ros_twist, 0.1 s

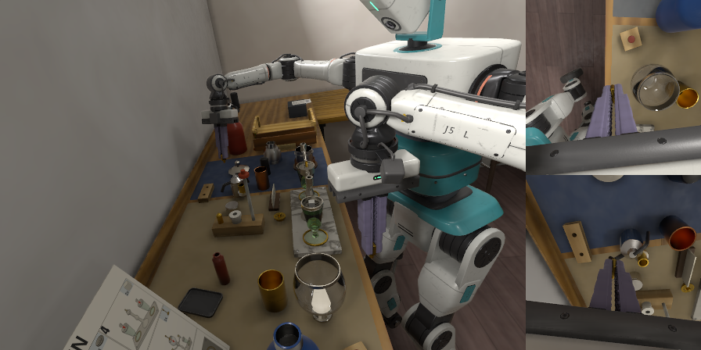R 483 -477 978, 19 18 -96, -71 70 -1, 6. L 399 239 1036, 0 0 -100, 96 -27 0, 6. Base. Camera 683 572 1430, -27 -84 -47, -91 38 -16

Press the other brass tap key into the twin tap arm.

right_twist: {linear: {x: -0.010, y: -0.002, z: -0.001}, angular: {x: 0.00, y: 0.00, z: 0.00}}
right_gripper: {position: 0.000}
left_twist: {linear: {x: 0.000, y: 0.000, z: 0.000}, angular: {x: 0.00, y: 0.00, z: 0.00}}
left_gripper: {position: 0.000}
cmd_vel: {linear: {x: 0.000, y: 0.000}, angular: {z: -0.55}}
